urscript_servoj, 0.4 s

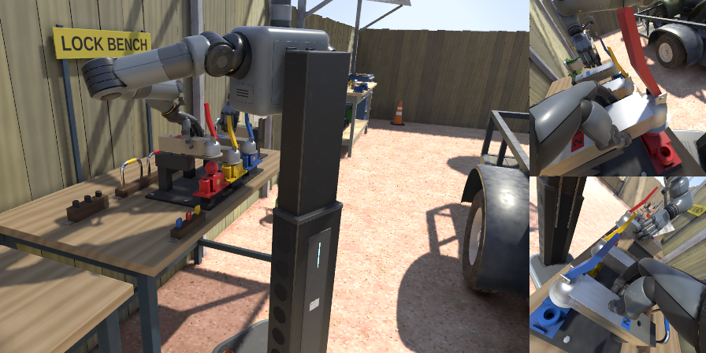R joints 37 42 -29 87 92 -97 -80, 533 -191 1065, -3 0 -100, -45 89 1, 14, tips 17 31 123, 25 62 124, 6 62 125, -14 62 121. L joints 21 78 -44 137 88 -46 -6, 362 112 1082, -30 -15 -94, -45 89 0, 52, tips 17 -13 124, 27 -81 125, 6 -81 124, -16 -81 121. Torso joints 863. Base. Camera -841 856 1437, 70 -64 -33, -67 -75 3
servoj([0.6430, 0.7394, -0.5126, 1.5136, 1.6039, -1.6954, -1.4019]) # right
rq_move(218) # right
set_thumb([0.017, 0.031, 0.123]) # right
set_index([0.025, 0.062, 0.124]) # right
set_middle([0.006, 0.062, 0.125]) # right
set_ring([-0.014, 0.062, 0.121]) # right
servoj([0.3677, 1.3542, -0.7757, 2.3974, 1.5385, -0.8069, -0.1014]) # left
rq_move(117) # left
set_thumb([0.017, -0.013, 0.124]) # left
set_index([0.027, -0.081, 0.125]) # left
set_middle([0.006, -0.081, 0.124]) # left
set_ring([-0.016, -0.081, 0.121]) # left
set_torso([0.863])
set_base([0.000, 0.000, 0.0000])

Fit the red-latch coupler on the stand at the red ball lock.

servoj([0.6408, 0.7407, -0.5118, 1.5166, 1.6041, -1.6949, -1.4017]) # right
rq_move(219) # right
set_index([0.024, 0.062, 0.124]) # right
set_middle([0.006, 0.062, 0.124]) # right
set_ring([-0.014, 0.063, 0.121]) # right
servoj([0.3650, 1.3359, -0.7909, 2.3788, 1.5359, -0.8118, -0.1328]) # left
rq_move(157) # left
set_thumb([0.021, -0.048, 0.115]) # left
set_index([0.025, -0.062, 0.122]) # left
set_middle([0.006, -0.070, 0.122]) # left
set_ring([-0.016, -0.077, 0.121]) # left
set_base([0.000, 0.000, 0.0001])
